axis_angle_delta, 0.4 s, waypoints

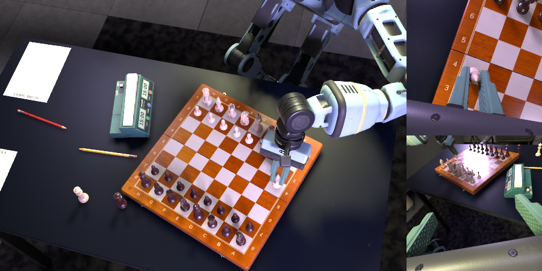R 339 -262 264, 49 78 -39, 85 -52 1, 110. L 604 383 71, 39 11 -92, 25 -97 -1, 14. Base. Camera 1041 638 1232, -31 -37 -88, -65 76 -8

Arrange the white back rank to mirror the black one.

right position: 0.0 0.0 0.0
left position: -4.0 -2.1 4.8; rotation: -0.04 0.05 -1.00 2.8; gripper: 0.0
base: 0.0 0.0 0.0
